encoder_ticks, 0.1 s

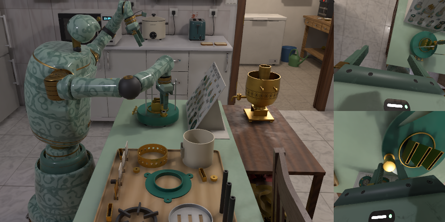R joints 110 17 -87 85 -125 116 7, 559 -45 113, -1 1 -100, -40 92 1, 33. L joints 162 74 -94 121 162 -136 100, 415 342 346, 42 0 -91, -1 -100 0, 110. Torso joints 178. Base. Camera 593 -1443 705, -1 91 -41, 100 2 1
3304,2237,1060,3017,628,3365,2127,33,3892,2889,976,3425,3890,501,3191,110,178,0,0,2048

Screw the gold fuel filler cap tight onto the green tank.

3292,2238,1057,3018,623,3354,2133,0,3892,2889,976,3425,3890,501,3191,110,178,0,0,2048
